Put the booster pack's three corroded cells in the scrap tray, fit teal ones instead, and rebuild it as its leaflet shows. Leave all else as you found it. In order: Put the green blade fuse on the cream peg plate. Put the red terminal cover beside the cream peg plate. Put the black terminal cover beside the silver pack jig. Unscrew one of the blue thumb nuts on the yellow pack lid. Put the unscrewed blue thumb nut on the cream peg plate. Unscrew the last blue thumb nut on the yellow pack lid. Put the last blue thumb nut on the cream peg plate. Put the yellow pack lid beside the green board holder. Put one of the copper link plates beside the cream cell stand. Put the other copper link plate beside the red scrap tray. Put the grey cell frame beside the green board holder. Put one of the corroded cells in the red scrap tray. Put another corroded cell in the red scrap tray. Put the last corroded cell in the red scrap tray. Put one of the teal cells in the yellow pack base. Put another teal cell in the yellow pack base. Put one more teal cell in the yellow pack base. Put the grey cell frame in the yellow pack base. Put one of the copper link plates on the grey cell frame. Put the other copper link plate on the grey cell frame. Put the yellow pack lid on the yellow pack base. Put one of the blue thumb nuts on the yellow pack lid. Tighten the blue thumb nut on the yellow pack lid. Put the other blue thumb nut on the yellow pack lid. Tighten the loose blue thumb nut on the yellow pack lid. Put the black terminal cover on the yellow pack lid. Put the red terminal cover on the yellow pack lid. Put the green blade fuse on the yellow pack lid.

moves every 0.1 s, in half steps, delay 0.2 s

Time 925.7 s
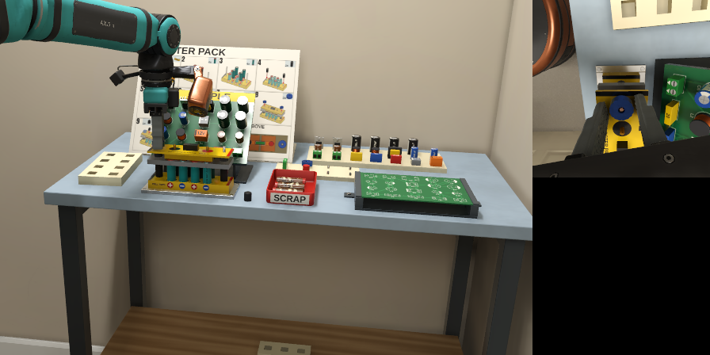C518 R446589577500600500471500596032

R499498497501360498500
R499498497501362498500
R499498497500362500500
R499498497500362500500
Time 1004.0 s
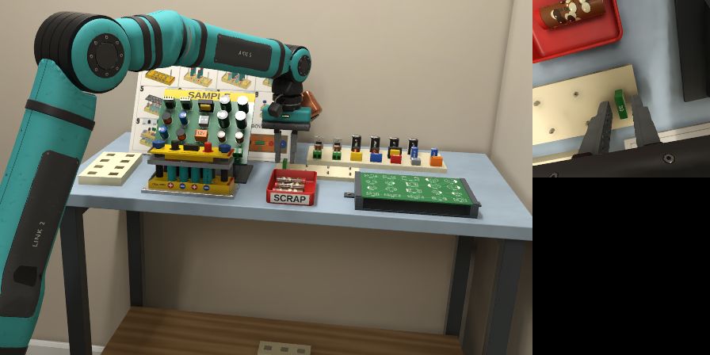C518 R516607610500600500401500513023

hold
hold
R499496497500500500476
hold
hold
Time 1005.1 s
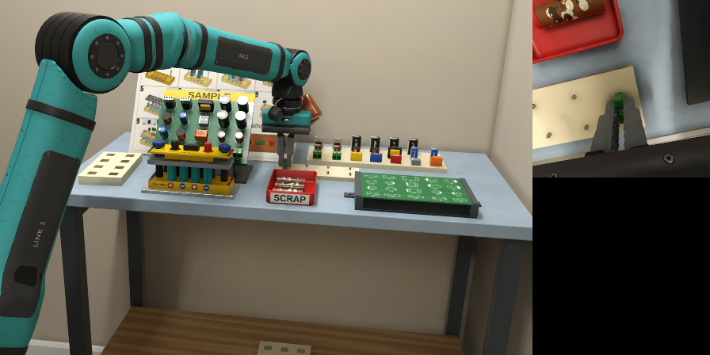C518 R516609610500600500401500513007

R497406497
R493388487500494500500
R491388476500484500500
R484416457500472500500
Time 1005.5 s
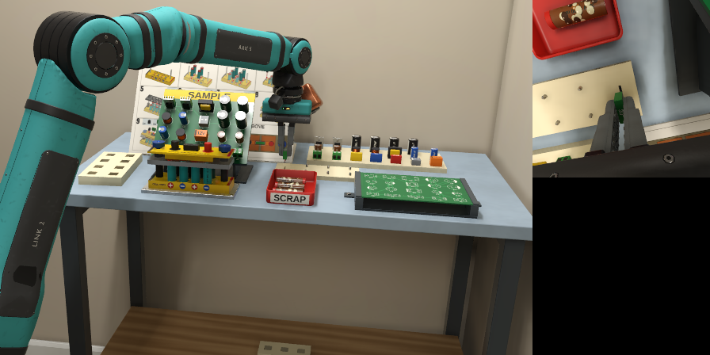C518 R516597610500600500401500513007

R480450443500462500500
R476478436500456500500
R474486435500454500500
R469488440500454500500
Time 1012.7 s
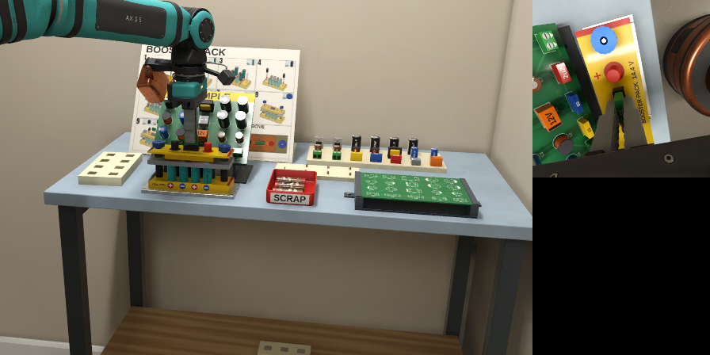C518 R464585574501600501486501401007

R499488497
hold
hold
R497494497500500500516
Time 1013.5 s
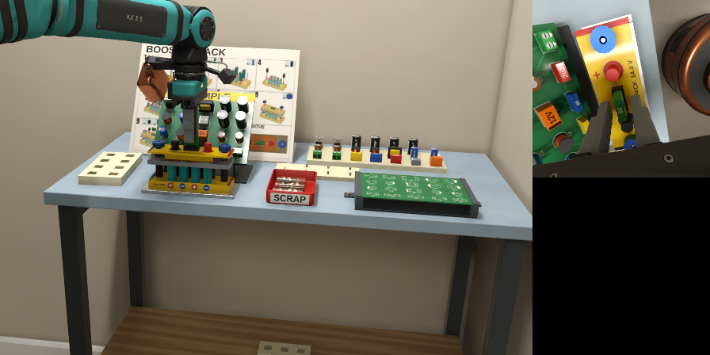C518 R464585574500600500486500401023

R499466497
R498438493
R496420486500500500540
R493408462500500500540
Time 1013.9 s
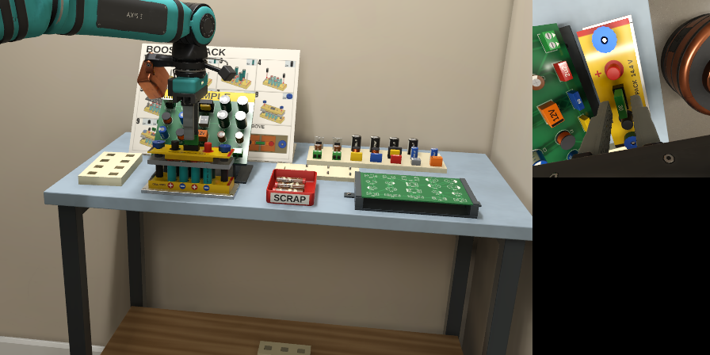C518 R464581574500600500486500401023

R488408438500500500540
R487414416500500500540
R485426409500500500530
R489442423
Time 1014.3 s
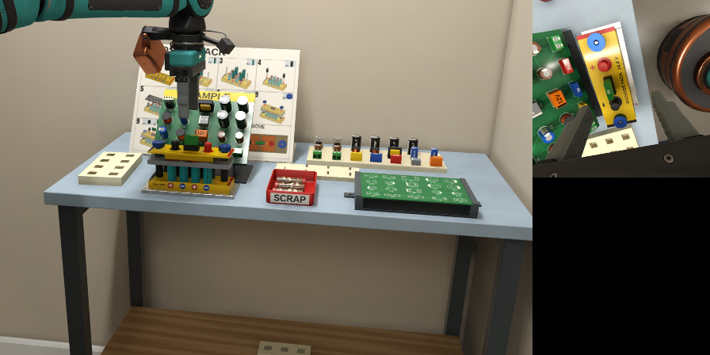C518 R463566565500600500486500401091

R491460443
R495478469
hold
hold
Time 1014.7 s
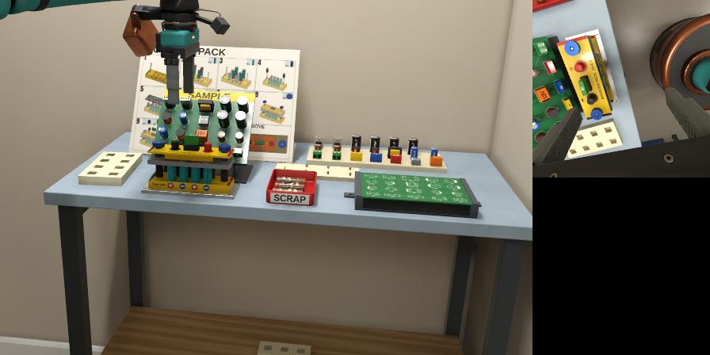C518 R462558555500600500486500401100

hold
hold
hold
hold
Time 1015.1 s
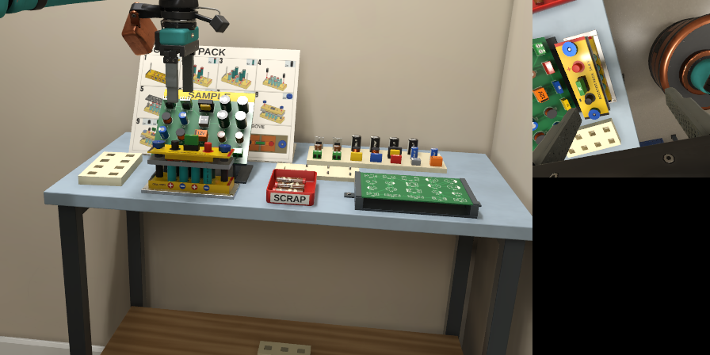C518 R462558554500600500486500401100

hold
hold
hold
hold
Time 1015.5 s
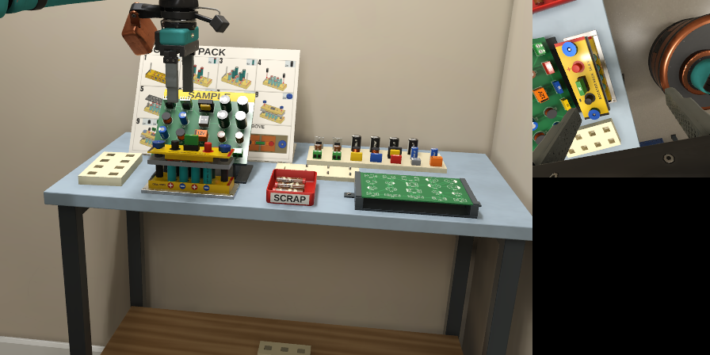C518 R462558554500600500486500401100

hold
hold
hold
hold
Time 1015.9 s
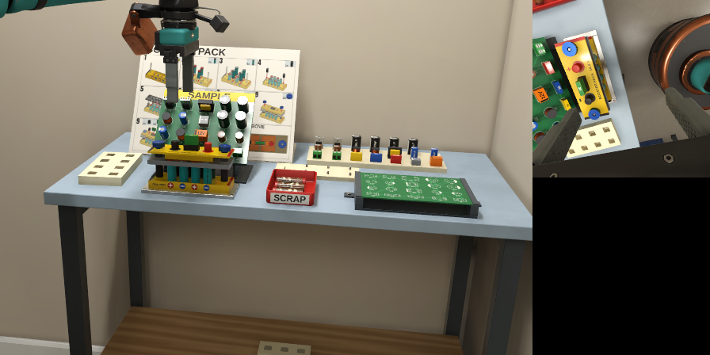C518 R462558554500600500486500401100

done
